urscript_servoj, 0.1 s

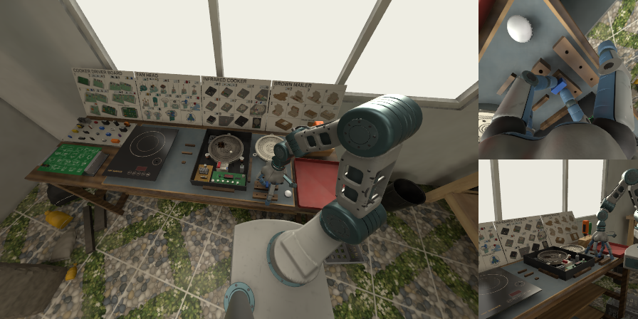R joints 56 -88 17 136 -7 24 -51, 370 46 53, -3 12 -99, 7 99 11, 15, tips 0 -16 156, 98 0 156, 0 18 156, -98 0 156. Torso joints 581. Base. Head 3 55. Camera 12 167 763, 57 3 -82, 5 -100 0
servoj([0.9696, -1.5288, 0.3024, 2.3777, -0.1294, 0.4257, -0.8874])
rq_move(231)
set_thumb([0.000, -0.016, 0.156])
set_index([0.098, 0.000, 0.156])
set_middle([0.000, 0.018, 0.156])
set_ring([-0.098, 0.000, 0.156])
set_torso([0.581])
set_base([0.000, 0.000, 0.0000])
set_head([0.0540, 0.9609])

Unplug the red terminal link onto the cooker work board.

rq_move(224)
set_thumb([0.000, -0.020, 0.157])
set_index([0.110, 0.000, 0.149])
set_middle([0.000, 0.020, 0.157])
set_ring([-0.111, 0.000, 0.149])
set_base([0.000, 0.000, 0.0003])
set_head([0.0530, 0.9591])
